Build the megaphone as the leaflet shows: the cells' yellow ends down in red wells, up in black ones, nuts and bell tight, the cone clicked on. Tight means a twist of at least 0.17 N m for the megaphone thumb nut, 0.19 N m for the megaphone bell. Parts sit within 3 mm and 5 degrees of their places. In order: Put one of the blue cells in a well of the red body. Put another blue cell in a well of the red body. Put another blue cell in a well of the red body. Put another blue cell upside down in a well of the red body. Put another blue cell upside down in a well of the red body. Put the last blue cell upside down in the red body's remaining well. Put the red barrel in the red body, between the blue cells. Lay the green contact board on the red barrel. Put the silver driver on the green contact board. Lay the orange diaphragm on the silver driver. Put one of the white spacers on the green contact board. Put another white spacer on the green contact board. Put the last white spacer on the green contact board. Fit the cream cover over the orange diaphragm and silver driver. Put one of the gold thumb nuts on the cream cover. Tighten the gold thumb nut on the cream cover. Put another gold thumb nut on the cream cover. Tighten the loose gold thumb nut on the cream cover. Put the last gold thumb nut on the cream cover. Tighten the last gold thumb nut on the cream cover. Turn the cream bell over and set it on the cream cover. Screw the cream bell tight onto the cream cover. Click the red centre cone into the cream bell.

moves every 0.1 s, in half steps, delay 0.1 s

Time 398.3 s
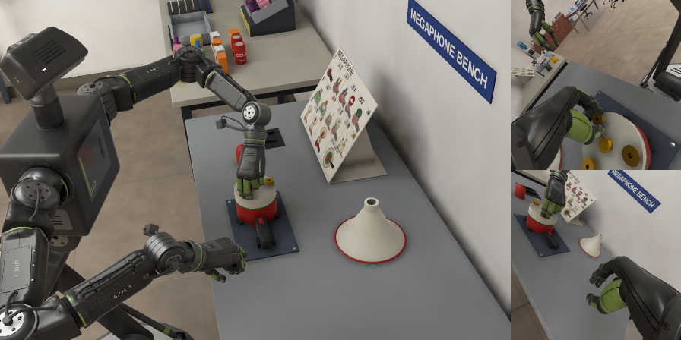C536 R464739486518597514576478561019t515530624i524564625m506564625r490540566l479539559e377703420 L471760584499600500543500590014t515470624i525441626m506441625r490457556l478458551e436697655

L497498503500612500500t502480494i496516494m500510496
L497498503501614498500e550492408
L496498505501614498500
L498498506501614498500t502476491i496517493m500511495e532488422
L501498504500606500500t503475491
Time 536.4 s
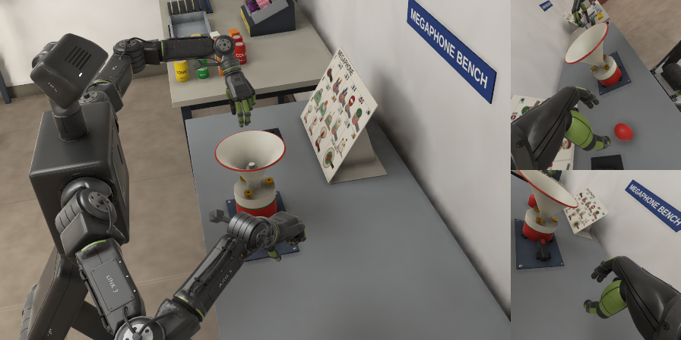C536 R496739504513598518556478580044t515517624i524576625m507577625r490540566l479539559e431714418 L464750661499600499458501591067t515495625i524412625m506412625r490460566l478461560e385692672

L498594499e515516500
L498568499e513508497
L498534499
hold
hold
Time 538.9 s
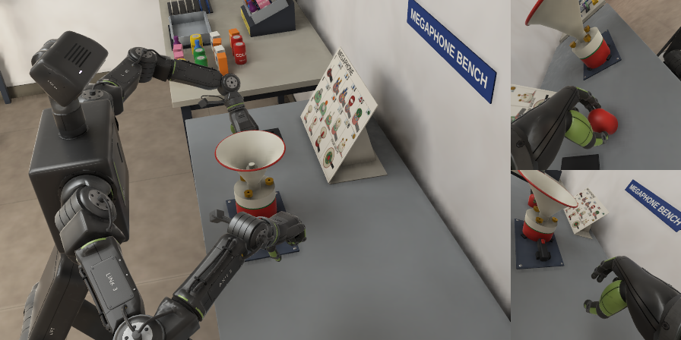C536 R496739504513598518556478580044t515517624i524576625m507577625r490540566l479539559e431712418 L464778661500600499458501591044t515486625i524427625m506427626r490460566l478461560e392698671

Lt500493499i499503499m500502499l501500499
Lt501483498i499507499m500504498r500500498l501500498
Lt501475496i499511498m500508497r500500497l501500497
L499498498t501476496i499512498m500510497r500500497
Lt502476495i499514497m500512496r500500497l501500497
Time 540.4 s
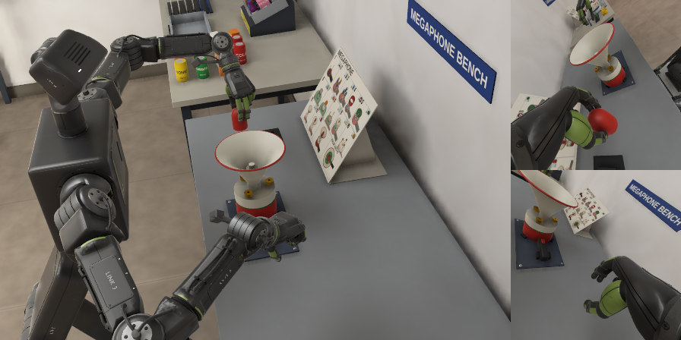C536 R496739504513598518556478580044t515517624i524576625m507577625r490540566l479539559e431712418 L465734655500600500452500588041t515483624i524427625m506428625r490459557l478459552e383688672

L512406412500470500500m500511497r500498499l500499499
L514424396498464499500e503476497
L516438386498462499500e514472495
L518450381498460499500e531472492
L519458377498458499500e541460488
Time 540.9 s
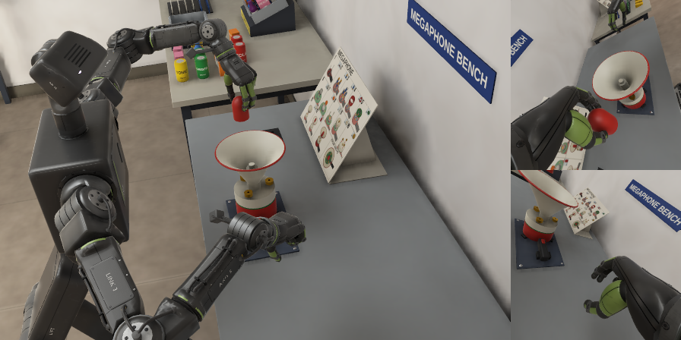C536 R496738504513598518556478580044t515517624i524576625m507577625r490540566l479539559e431712418 L470714628500600501426500568041t515483624i524427625m506428625r490457556l478458551e385681671

L519468377498458499500e557454480
L518474374498458499500e569450473
L515502386498460499500e573452466
L514528404498466499500e570462465
L506552446498480499500e545490479
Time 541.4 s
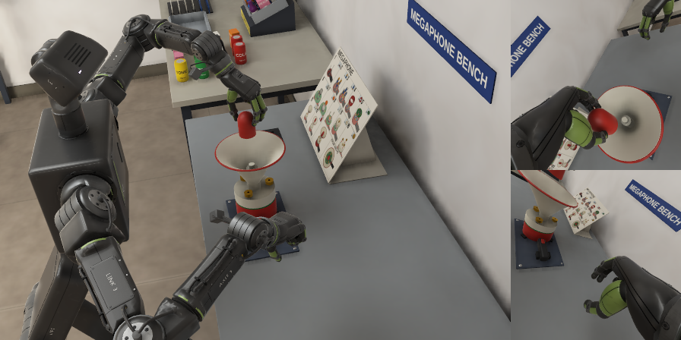C536 R496739504513598518556478580044t515517624i524576625m507577625r490540566l479539559e431712418 L475713597500600501407500537041t515483624i524427625m506428625r490457556l478458551e403669664

L498566483
L495566503
L496554505
L498530501t503476495
L498510499
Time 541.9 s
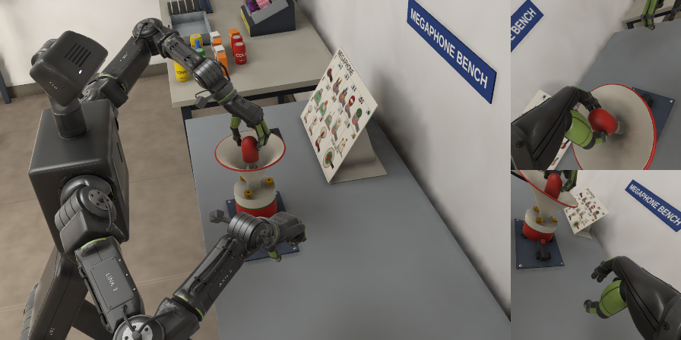C536 R496739504513598518556478580044t515517624i524576625m507577625r490540566l479539559e431712418 L475728595500600500406500534041t515483624i524427625m506428625r490457556l478458551e406673664

hold
hold
hold
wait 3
L497498503
hold
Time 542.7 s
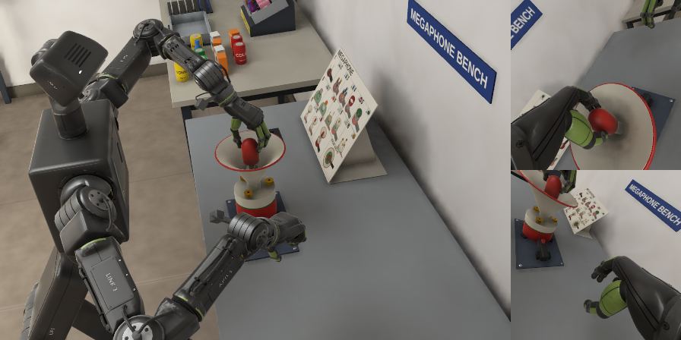C536 R496739504513598518556478580044t515517624i524576625m507577625r490540566l479539559e431712418 L475728595500600500406500534041t516484624i524427625m506428625r490457556l478458551e406674664

L498498501
hold
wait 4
L498500501
L498504501498500501500
L498508501
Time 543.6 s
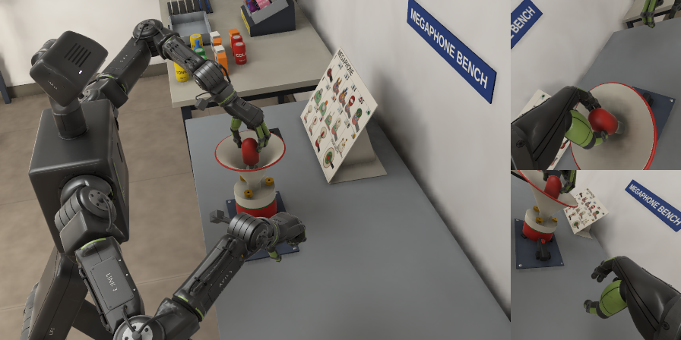C536 R496739504513598518556478580044t515517624i524576625m507577625r490540566l479539559e431712418 L475729595500600500406500534041t516484624i524427625m506428625r490457556l478458551e406674664

L498510501498500499500
L498510501498500499500
L498510499
L498508499
L498508499
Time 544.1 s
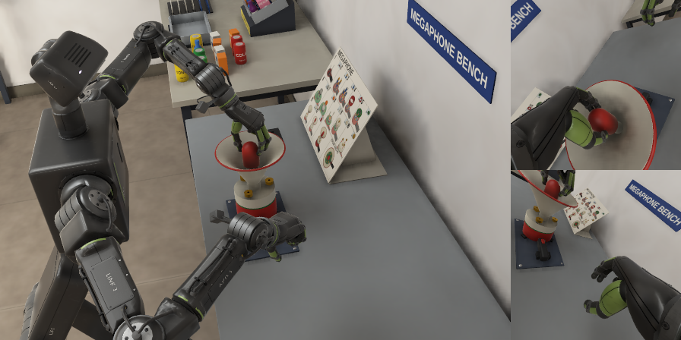C536 R496739504513598518556478580044t515517624i524576625m507577625r490540566l479539559e431712418 L475732595500600498406500534041t516484624i524427625m506428625r490457556l478458551e406676665

L498510501
L498510501
L496508501
L496508499
L498506499
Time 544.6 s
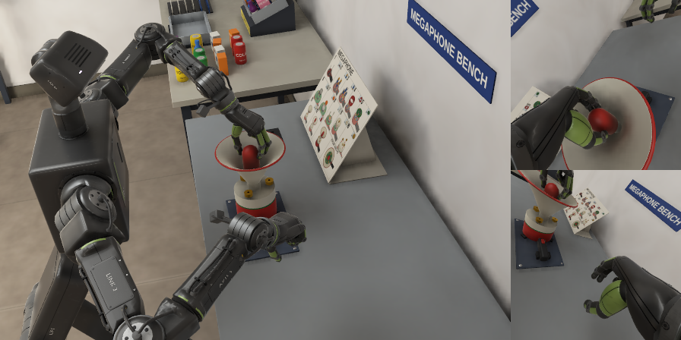C536 R496739504513598518556478580044t515517624i524576625m507577625r490540566l479539559e431712418 L475734595500600498406500534041t516484624i524427625m506428625r490457556l478458551e406677665

hold
L498498499
hold
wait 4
L498494501
L498492501
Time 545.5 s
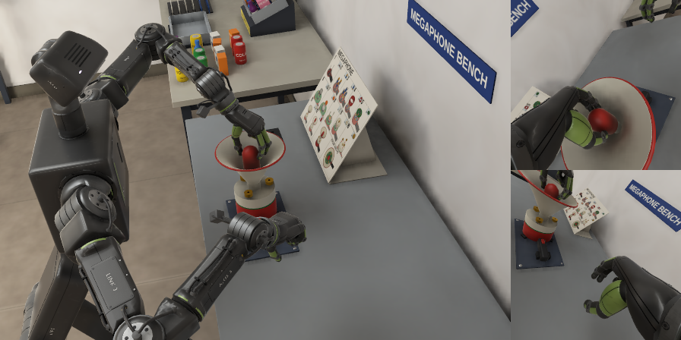C536 R496739504513598518556478580044t515517624i524576625m507577625r490540566l479539559e431712418 L475734595500600498406500534041t516484624i524428625m506428625r490457556l478458551e406677665

L498492499
hold
hold
L496498501
hold
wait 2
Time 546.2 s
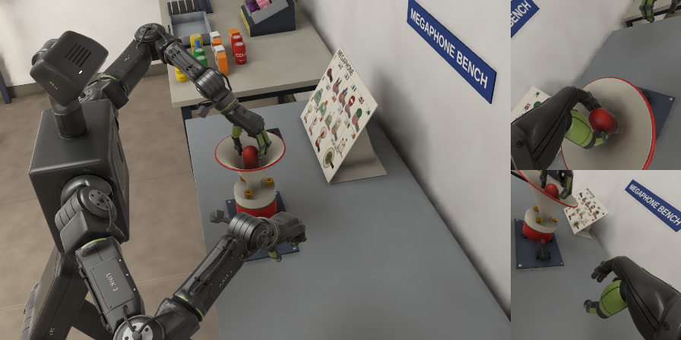C536 R496739504513598518556478580044t515517624i524576625m507577625r490540566l479539559e431712418 L475734595500600498406501534041t516484624i524428625m506428625r490457556l478458551e406677665

L498498501500500500500
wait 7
Lt501481497i499511498m499509498
L498494499t500493499i499504499m500503499
L498492499t500501500i500499500m500499500
Lt500503500i500497500m500497500
Lt500504500i500496500m500496500
hold
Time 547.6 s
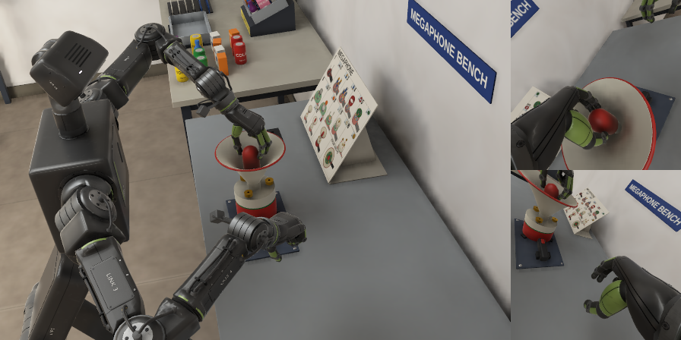C536 R496739504513598518556478580044t515517624i524576625m507577625r490540566l479539559e431712418 L475734595500600498406501534046t516487625i524425625m506426625r490457556l478458551e406677665

Lt500499500i500497500m500496500r500501502l500501501
Lr500502504l500501504
L498496501t500497500r500501503l500501503
L498478501r500501506l501501505
L498456501
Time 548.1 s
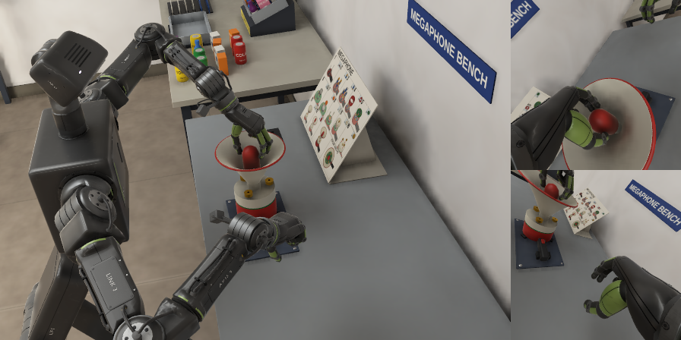C536 R496739504513598518556478580044t515517624i524576625m507577625r490540566l479539559e431712418 L475733595500600498406500534050t516486625i524422625m506421626r490459560l478460554e405676665

L498444499r500501505l501501504
L496444499r500500502
L496464499r500500502
L498486499l500500501
hold
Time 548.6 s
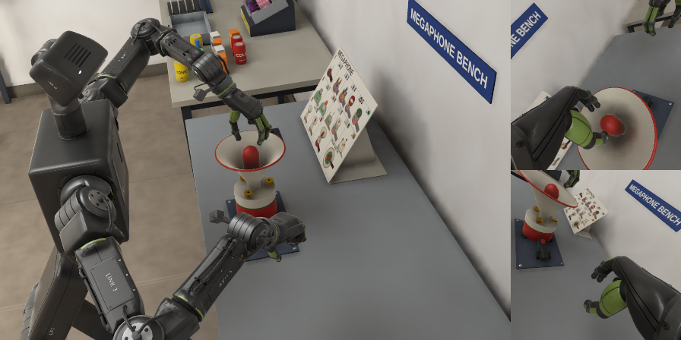C536 R496739504513598518556478580044t515517624i524576625m507577625r490540566l479539559e431712418 L475722595500600498406501534049t516486625i524422625m506421626r490460565l479461559e405673665

hold
L498498501
hold
hold
L498468501
L494442507500502500500
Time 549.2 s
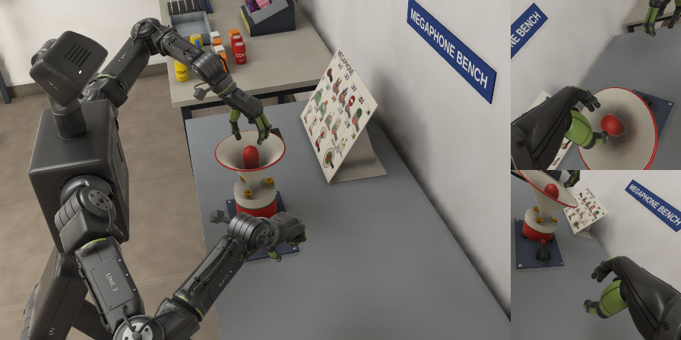C536 R496739504513598518556478580044t515517624i524576625m507577625r490540566l479539559e431712418 L475719595500600498406500534049t516486625i524422625m506421626r490460566l479461559e404672664

L475442537500514500500e454496517
L453462572500528500500e421524532
L438486599498538499500e401550537
L431508608498542501500
L431522608499542502500
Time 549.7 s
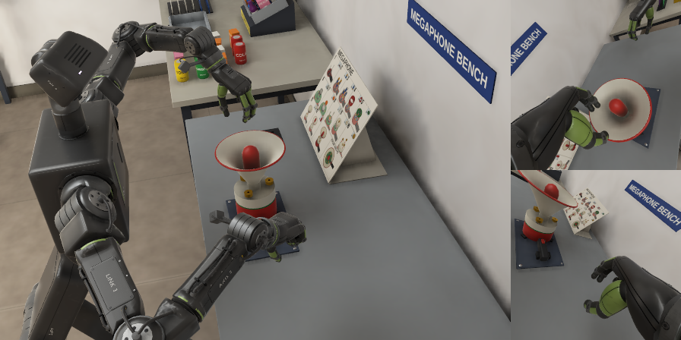C536 R496738504513598518556478580044t515517624i524576625m507577625r490540566l479539559e431712418 L463712614499600497418501557049t516486625i524422625m506421626r490460566l479461559e384680671

L437524601500540500500
L449520579500532500500
L462514556502524501500
L479506530502514501500
hold
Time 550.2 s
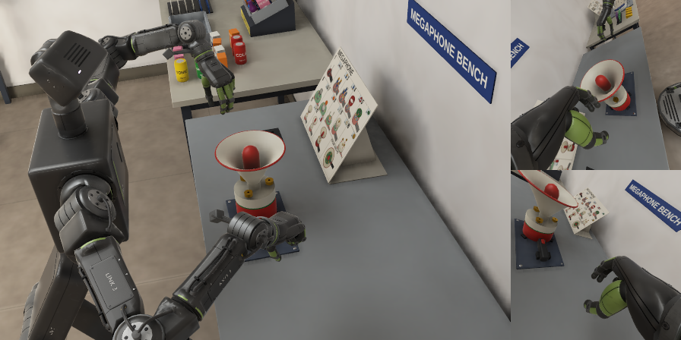C536 R496739504513598518556478580044t515517624i524576625m507577625r490540566l479539559e431712418 L451716633499600497436502577049t516486625i524422625m506421626r490460566l479461559e369688673

hold
hold
hold
L496498499
hold
L497498497
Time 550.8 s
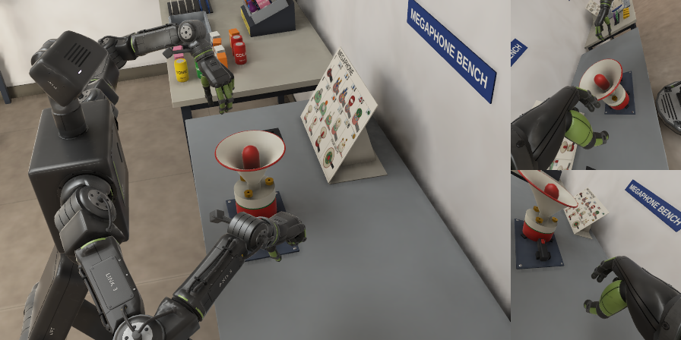C536 R496739504513598518556478580044t515517624i524576625m507577625r490540566l479539559e431712418 L451716633499600497436501577049t516486625i524422625m506421626r490460566l479461559e369688673

hold
hold
hold
hold
hold
